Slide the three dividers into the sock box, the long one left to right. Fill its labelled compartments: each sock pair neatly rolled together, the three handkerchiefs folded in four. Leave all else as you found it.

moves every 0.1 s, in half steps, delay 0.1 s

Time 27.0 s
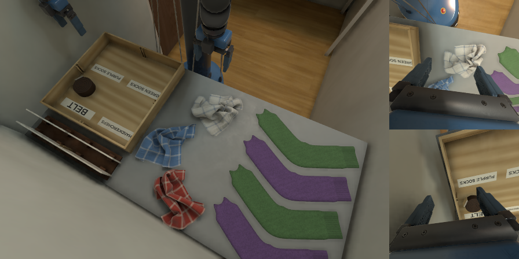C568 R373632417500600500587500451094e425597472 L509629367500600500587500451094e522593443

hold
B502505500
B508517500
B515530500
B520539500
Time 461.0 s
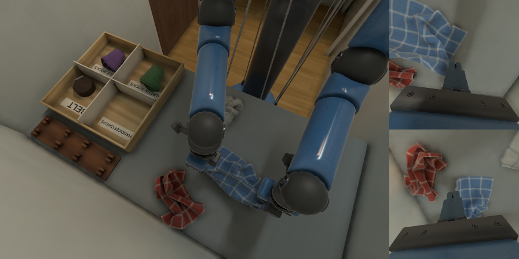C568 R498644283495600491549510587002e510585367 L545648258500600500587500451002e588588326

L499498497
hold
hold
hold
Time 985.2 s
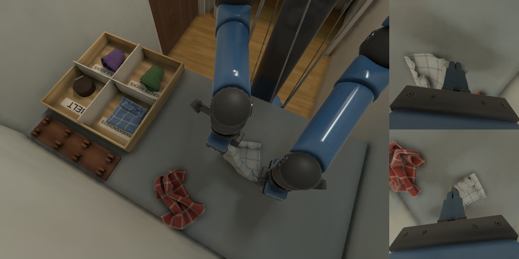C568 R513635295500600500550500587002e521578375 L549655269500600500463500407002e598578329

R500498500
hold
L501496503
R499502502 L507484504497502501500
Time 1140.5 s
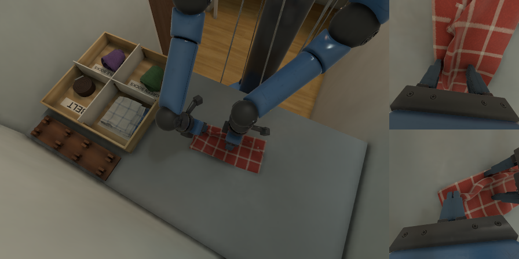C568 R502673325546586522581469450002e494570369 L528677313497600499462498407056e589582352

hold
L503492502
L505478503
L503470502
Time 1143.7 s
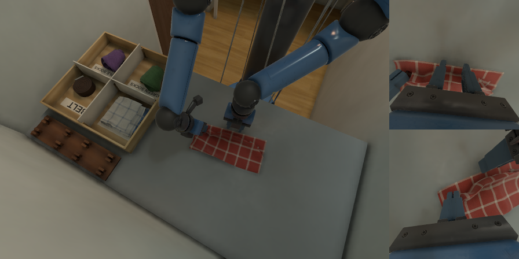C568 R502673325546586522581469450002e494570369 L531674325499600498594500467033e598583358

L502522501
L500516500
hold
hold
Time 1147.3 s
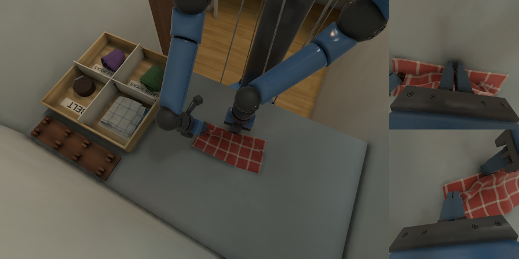C568 R502673325546586522581469450002e494570369 L532678323499600497594500466005e596583357

L507506500500500500500
hold
hold
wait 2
R505500499498498503500 L503500502496500500500
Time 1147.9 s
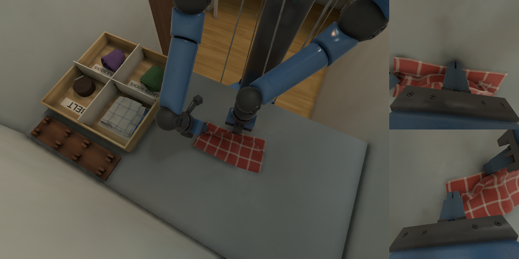C568 R502673325546586522581469450002e494570369 L533678322498600497594501466003e597583357

R511498497496498507500 L503494502492500502500
R512498500495498509500 L502492501491500504500
R508498502493496508510 L500492500489500503500
R503498502493496508506 L500494500
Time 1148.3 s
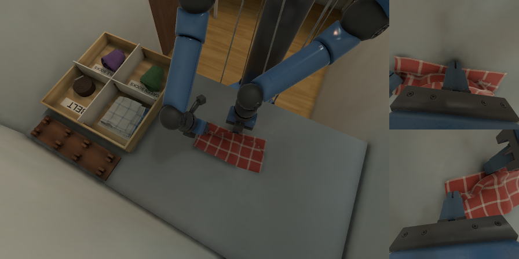C568 R504673325541589520583472452002e499574376 L533677323497600491594500466003e600584359

R499498502496500507510 L500498500497500501500
R496500502496500507500 L500500500
R495500501496498507508
R495498504497498505500
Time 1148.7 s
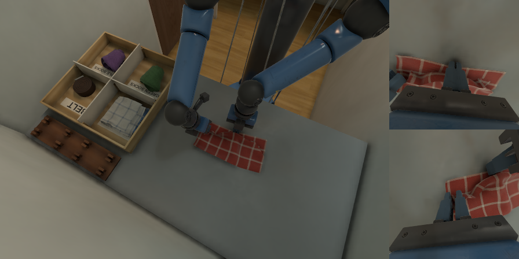C568 R503673325536592517585475455017e501577381 L533676323496599489594500466003e601584359

R495496504496498507503
R495496509496500507500
R496494511493500508503
R496492511493498508500
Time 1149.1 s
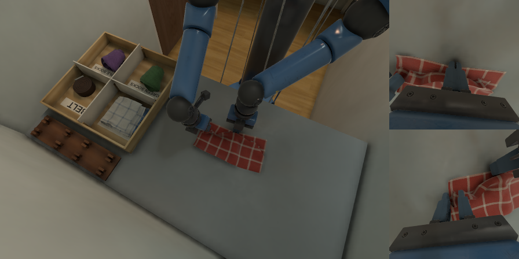C568 R502672326531594514587478456024e503579387 L533676323496599489594500466003e601583359

R497490510493496508500
R496486507491490511500
R495484504487484515503
R495482501486480517500
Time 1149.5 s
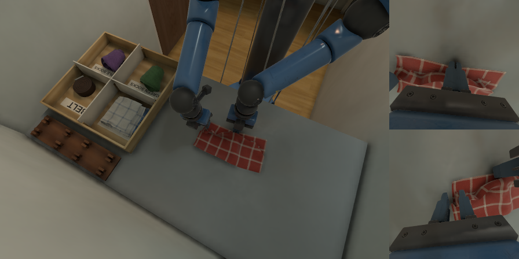C568 R501669328523597509591482462027e506581396 L533676323496599489594500466003e601583359

R495480501486478517500
R496478500486478517500
R495478497486480520503
R495480497486480520500
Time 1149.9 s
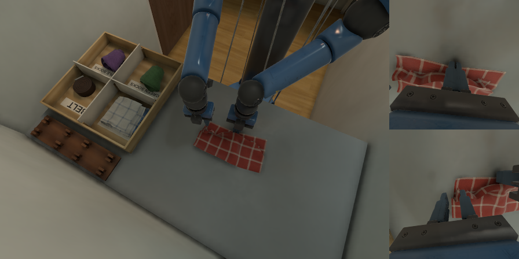C568 R500664328509600501597491479030e508583404 L533676323496599489594500466003e601583359

R497484498487478515500
R498488496491472508500
R499488495496466502500
R500490496500464500500
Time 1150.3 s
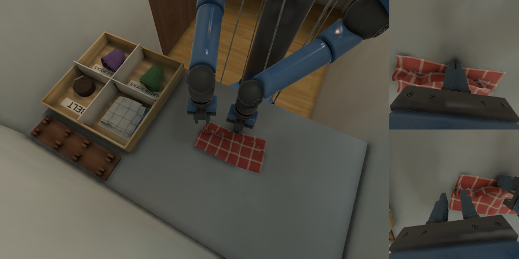C568 R499661327500600493600500499030e509583408 L533676323496599489594500466003e601583359

R500490493500464500500
R499490490498464499500
R498490487498464499500
R498490487500464500500
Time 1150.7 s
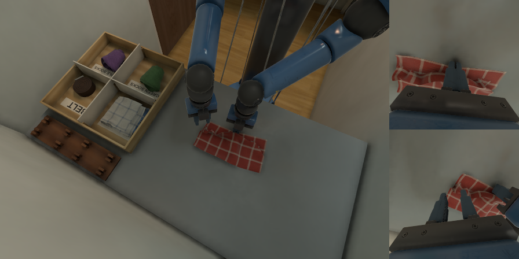C568 R499659326503600493596500527030e509583407 L533676323496599489594500466003e601583359

R498492487500466500500
R499494490500480500500
R499498497500494500500
hold
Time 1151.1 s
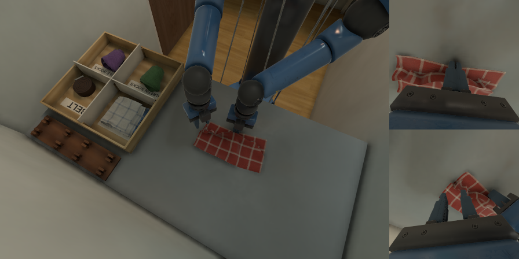C568 R499657323504600493589499545030e509583405 L533676323496599489594500466003e601583359

hold
R500496493500486500500
R499492486498470499503
R499492481498464499500
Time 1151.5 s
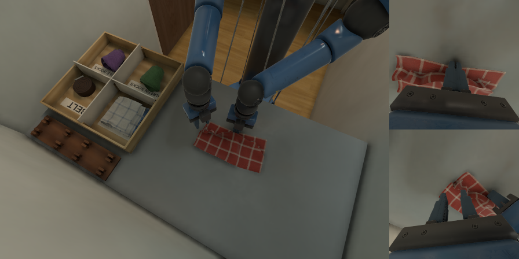C568 R499657322505600493585500552030e508583403 L533676323496599489594500466003e601583359

R499494481500464500500
R499494481500464500500
R499492481498464499500
R500494484498464499500
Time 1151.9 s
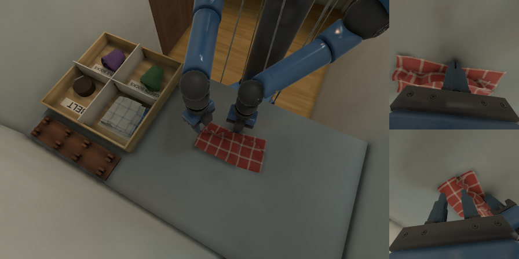C568 R499656318507600494568500574033e507582398 L533676323496599489594500466003e601583359

R502494485500464500500
R503494483500464500500
R505498484500464500500
R504498486498464499500
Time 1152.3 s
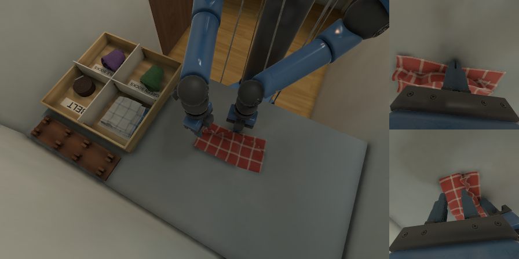C568 R499655314508600496545500589033e507581394 L533676323496599489594500466003e601583359

R504498489498464499500
R507498488500464500500
R509498489500462500500
R509500489500462500500
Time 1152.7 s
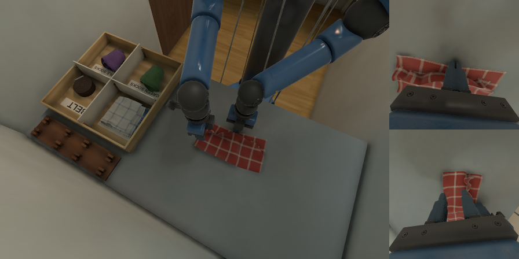C568 R500654312510600498518500598033e506580390 L533676323496599489594500466003e601583359

R510500487499464502500
R511500488499464502500
R512500486500464500500
R513500485500464500500
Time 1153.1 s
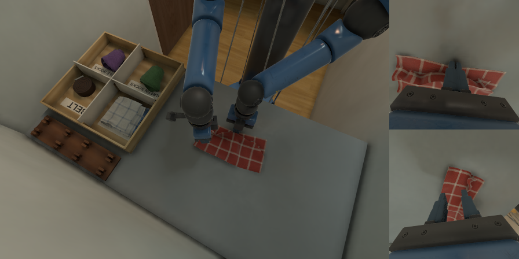C568 R503655309509600501489500599033e507579385 L533676323496599489594500466003e601583359

R515500486499462502500
R518498485499462502500
R518500485500464500500
R519500483500464500500
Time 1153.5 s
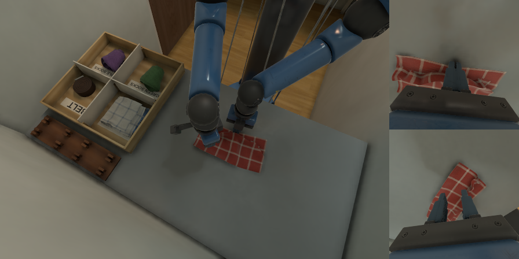C568 R506655306508600503462500592033e508577381 L533676323496599489594500466003e601583359

R519500483499464502500
R521500484497462501500
R522500483498462499500
R523500484500464500500
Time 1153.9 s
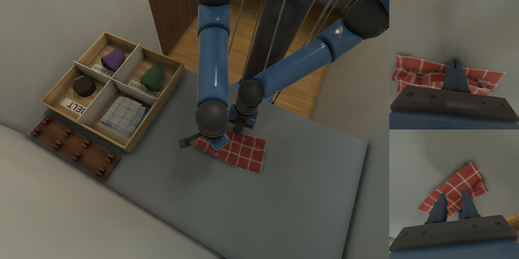C568 R511655302506600504437501578033e509575376 L533676323496599489594500466003e601583359

R523500484499464502500
R525502485499464502500
R526502483500464500500
R526502483500462500500
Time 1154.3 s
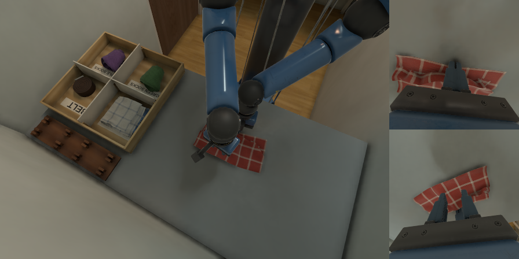C568 R516655298504600506418500557033e512572370 L533676323496599489594500466003e601583359

R523500484499466502500
R515500490499480502500
hold
hold
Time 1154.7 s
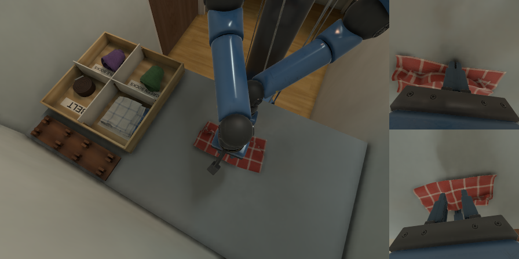C568 R520656295502600506408499539033e513570367 L533676323496599489594500466003e601583359

hold
hold
hold
hold
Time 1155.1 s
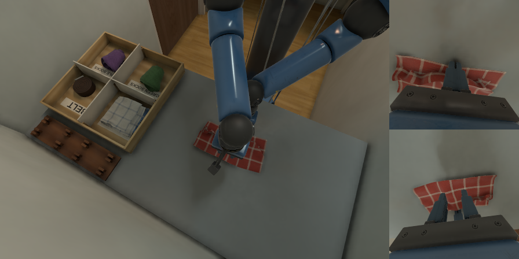C568 R520656295502600506408500540033e513570367 L533676323496599489594500466003e601583359

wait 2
R500502500
R500508500e500508500 L500498500e503508502
R500518500e500520500 Le509520505
R500526500e499530502 Le513528505
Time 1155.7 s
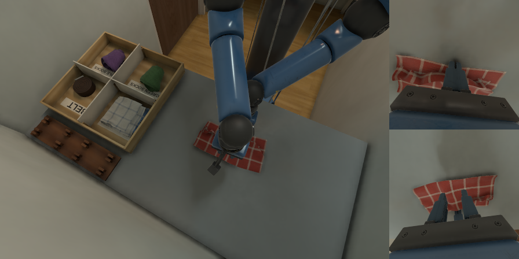C568 R520657295502600506408500540033e513572367 L533676323496599489594500466003e602586360

R500530500e500534500 Le513532505
R500532500e500534500 Le511534504
R500532500e500534500 Le511534504
R500528500e500530500 L500500500e507530504
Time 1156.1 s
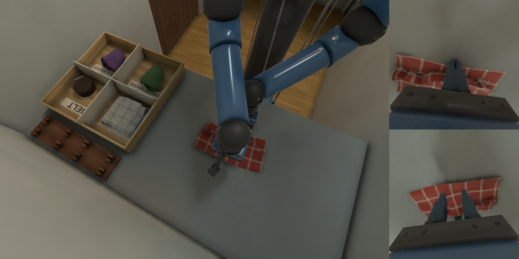C568 R520664295502600506408500540033e513579367 L533676323496599489594500466003e604593361

R500520500e500522500 L500502500e505522503
R502512501e500512500 Le502512501
hold
hold
